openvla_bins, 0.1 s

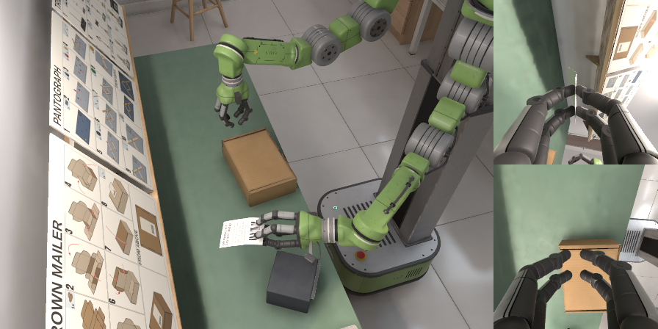R -40 -143 1399, 1 65 76, 93 -29 24, 13, tips 18 -14 146, 18 14 147, -18 14 146, -18 -14 146. L 35 161 1097, -98 3 21, -17 -65 -74, 0, tips 18 5 146, 18 -6 146, -18 -6 145, -18 6 145. Base. Camera 1919, -1 -65 -76

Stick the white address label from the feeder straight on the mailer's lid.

128 128 128 128 128 128 27 128 128 128 128 128 128 128 128 128 128 128 128 114 117 140 127 124 122 0 128 128 128 128 128 128 128 128 128 128 128 128 128 128 128
